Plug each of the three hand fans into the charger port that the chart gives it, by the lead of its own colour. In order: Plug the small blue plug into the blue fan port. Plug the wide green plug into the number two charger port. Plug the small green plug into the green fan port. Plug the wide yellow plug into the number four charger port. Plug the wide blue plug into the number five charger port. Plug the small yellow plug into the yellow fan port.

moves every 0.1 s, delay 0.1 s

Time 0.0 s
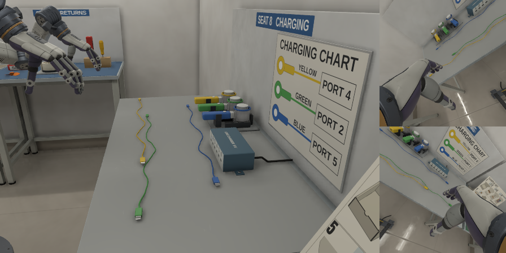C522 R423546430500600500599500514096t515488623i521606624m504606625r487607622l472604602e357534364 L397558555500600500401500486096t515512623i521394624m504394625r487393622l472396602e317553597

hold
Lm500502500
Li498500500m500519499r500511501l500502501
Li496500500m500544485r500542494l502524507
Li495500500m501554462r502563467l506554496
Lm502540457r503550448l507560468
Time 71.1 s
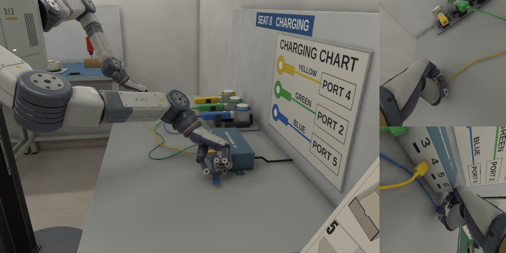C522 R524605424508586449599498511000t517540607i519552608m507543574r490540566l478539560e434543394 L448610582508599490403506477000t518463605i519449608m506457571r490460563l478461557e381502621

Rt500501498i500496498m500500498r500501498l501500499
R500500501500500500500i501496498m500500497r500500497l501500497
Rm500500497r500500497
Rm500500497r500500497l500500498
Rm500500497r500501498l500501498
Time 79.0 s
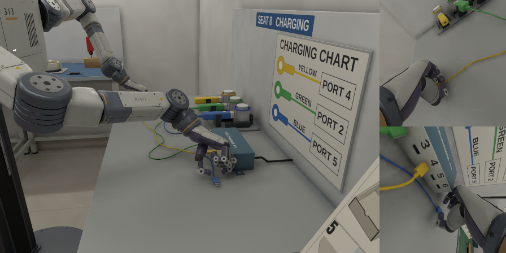C522 R523604424508585448599498511014t517527607i517567608m507544575r490540566l479539559e434544394 L448610582508599490403506477000t518463605i519449608m506457571r490460563l478461557e381502621

R500482502499500501500
R499488502
R499495502
R500498501
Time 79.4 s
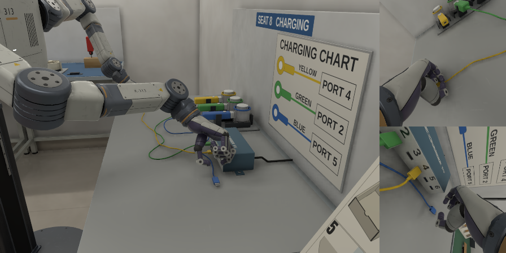C522 R523598425508585447599499512014t517527607i517567608m507544575r490540566l479539559e434541392 L448610582508599490403506477000t518463605i519449608m506457571r490460563l478461557e381502621

hold
hold
hold
R501505500500499500500
R501510500
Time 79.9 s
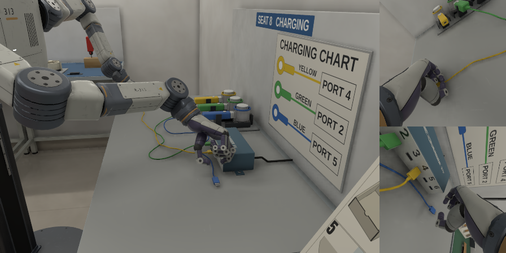C522 R523598425508585448599499512014t517527607i517567608m507544575r490540566l479539559e434541392 L448610582508599490403506477000t518463605i519449608m506457571r490460563l478461557e381502621

R500515499
R501518499501499499500
R501518499
R501515500
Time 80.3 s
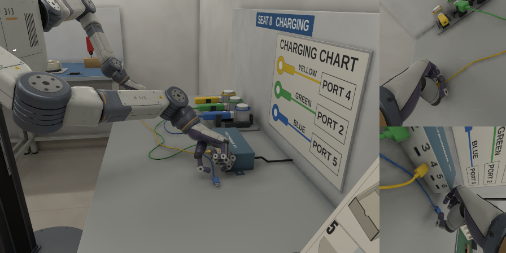C522 R523604425509585448599498513014t517527607i517567608m507544575r490540566l479539559e433544393 L448610582508599490403506477000t518463605i519449608m506457571r490460563l478461557e381502621

R499513501
R499513502
Ri500499500
hold
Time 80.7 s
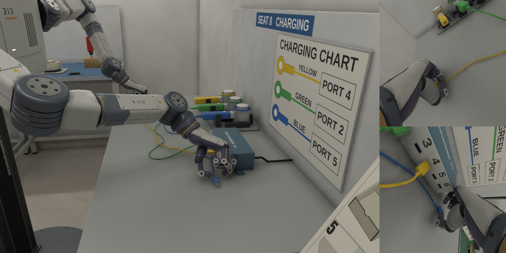C522 R524606424510586450599495512014t517527607i517568608m507544575r490540566l479539559e433545393 L448610582508599490403506477000t518463605i519449608m506457571r490460563l478461557e382502621

hold
R498508503i500498500
R498506503
R498505503t500505500i501495500
R498504503i501495500
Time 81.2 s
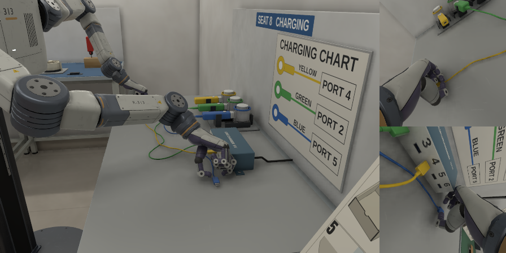C522 R524606424510586451599495512014t517527607i517567608m507544575r490540566l479539559e432545393 L448610582508599490403506477000t518463605i519449608m506457571r490460563l478461557e381502621

Ri501495500
R499503504i501495500
Rt500501500i501495500
R498503503t500497500i501494500
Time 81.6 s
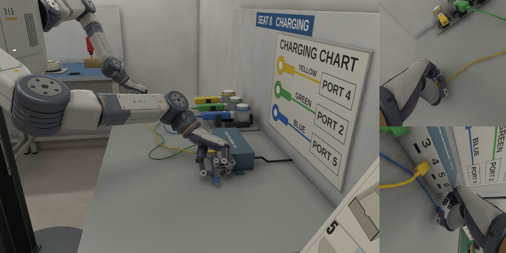C522 R524606424509586450599497512006t517532607i518562608m507544575r490540566l479539559e433545393 L448610582508599490403506477000t518463605i519449608m506457571r490460563l478461557e381502621

Rt500496500i501494500
R498503504i501494500
R498502504i501494499
Ri501494499
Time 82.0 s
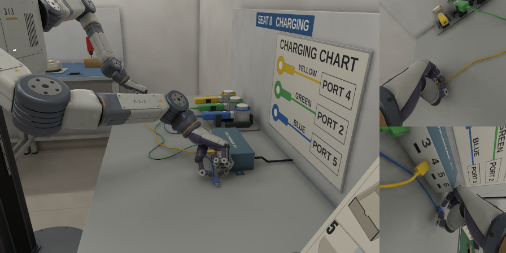C522 R524606424509586450599497512007t517528607i518556609m507544575r490540566l479539559e433545393 L448610582508599490403506477000t518463605i519449608m506457571r490460563l478461557e381502621

Rt500503499i500498498m500500499
Rt501507498i501495497m500500497r500501498l500500499
Rt501512496i502492495r500500497l500500497
Rt501512495i502489494m500500497r500500497l501500497
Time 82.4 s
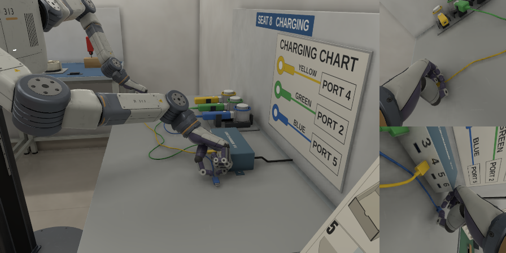C522 R523605424509586449599497512000t518533605i519552606m507544573r490540565l479539558e433545393 L448610582508599490403506477000t518463605i519449608m506457571r490460563l478461557e381502621

Rt501510496i502491495m500500497r500500497l501501497
R498503505t501507497i501493497m500500497r500500497l501501498
Rt500503499i500497499m500500497r500500497l500500498
R499502504t500499501i500501501m500500497r500501497l500500498
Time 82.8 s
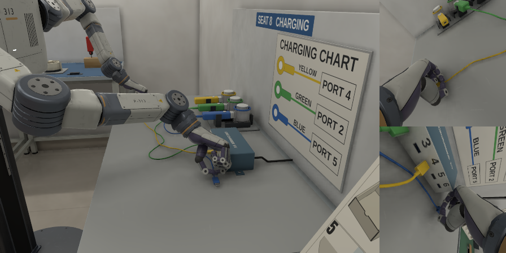C522 R523605424509586449599497512000t518538605i520549606m507544569r490540560l479540555e433545393 L448610582508599490403506477000t518463605i519449608m506457571r490460563l478461557e381502621

Rm500500497l500500498
Rl500501499
Rt500503499i500498499m500500501r500501501l500500501
R501500501500500500500t501508496i502493496m500500501r500501501
Rt501511494i502489493m500500499r500501499l501500500
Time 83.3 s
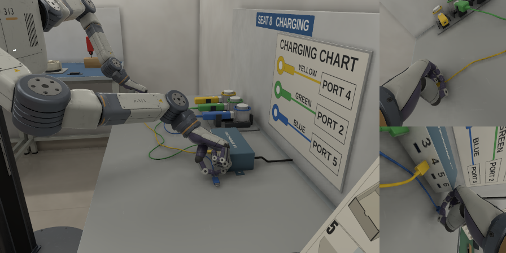C522 R523605424509586449599497512000t518538605i519550607m507544567r490541559l478540554e433545393 L448610582508599490403506477000t518463605i519449608m506457571r490460563l478461557e381502621

Ri502491494m500501498l500501498
Rm500501498r500501498l500501498
R500500500500500500500m500501498r500501498l500501498
Ri502492494
Rt501509494i502493494
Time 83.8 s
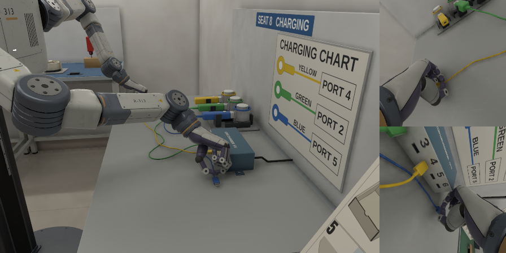C522 R524605424508586450599497512000t518538605i520549606m507545564r490543557l478542551e433545393 L448610582508599490403506477000t518463605i519449608m506457571r490460563l478461557e381502621

R501501501m500500499
Rt501508495i502494495
Rt500502497i500501498m500500502r500499502l500499501
Rt500493501i499513501m499499504r500499504l501498505
Rt500487503i498520503m499499506r500499505l500499505
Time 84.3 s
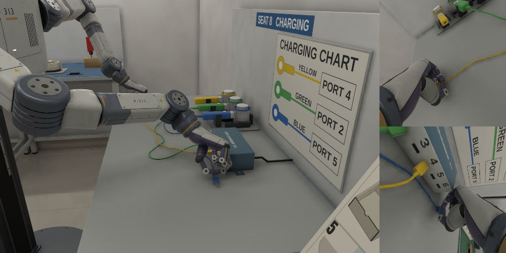C522 R524605424509586450599497512000t518539604i520550605m507545563r490542557l478541551e433545393 L448610582508599490403506477000t518463605i519449608m506457571r490460563l478461557e381502621

Rt499488502i497519503m500499508r500499504l500499504
Rt499492501i498512501m500499507
Rt500497500r500500502l500500502
Rt500499500i500501500m500500502r500500502
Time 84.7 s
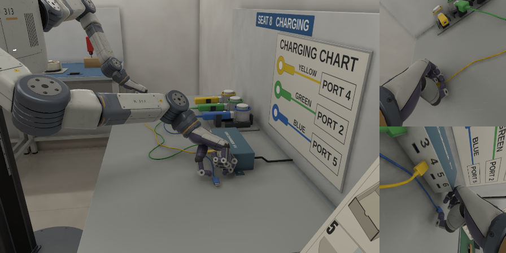C522 R524605424509586450599497512016t517526606i517571608m506543572r490541562l478540557e433545393 L448610582508599490403506477000t518463605i519449608m506457571r490460563l478461557e381502621

Ri500498500l500500502
Rt500501500i500497500r500500502
Ri500496500
Rr500499502l501499501
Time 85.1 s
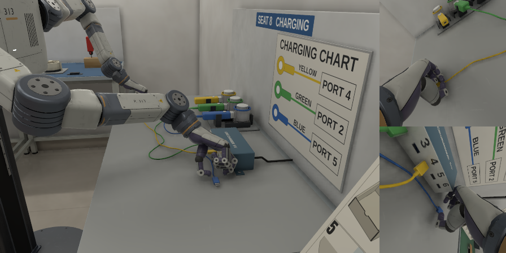C522 R524605424509586450599497512016t517526606i517570608m506543574r490541565l478540559e433545393 L448610582508599490403506477000t518463605i519449608m506457571r490460563l478461557e381502621

R500500500t500501500i500496499
hold
R500500501
R499497502498499501500
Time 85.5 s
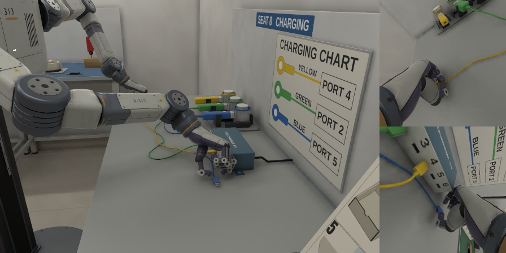C522 R524605424508586450599497512013t517527606i517566607m506543574r490540566l479539560e433545393 L448610582508599490403506477000t518463605i519449608m506457571r490460563l478461557e381502621

R499493504497497501500i500501500
R499486504
R499483503
R500486503499500500500
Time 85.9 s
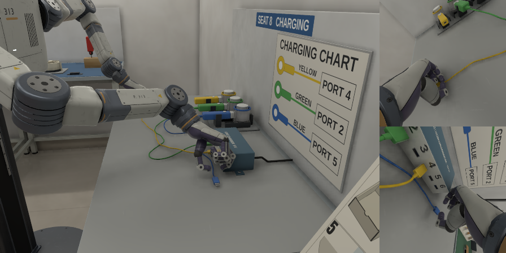C522 R523601425509585448599498514013t517527606i517567607m506543574r490540566l479539560e433544393 L448610582508599490403506477000t518463605i519449608m506457571r490460563l478461557e381502621

R500492502499499501500
R500496501
R500499500500500500500
hold
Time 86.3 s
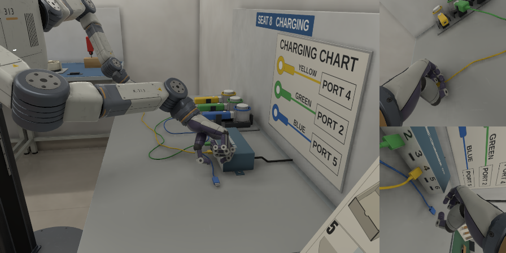C522 R523597426509585447599499515013t517527606i517567607m506543574r490540566l479539560e434542392 L448610582508599490403506477000t518463605i519449608m506457571r490460563l478461557e381502621

hold
R501502500503500501500
R501505499507501501500
R501509496511501501500
R501513495513500502500
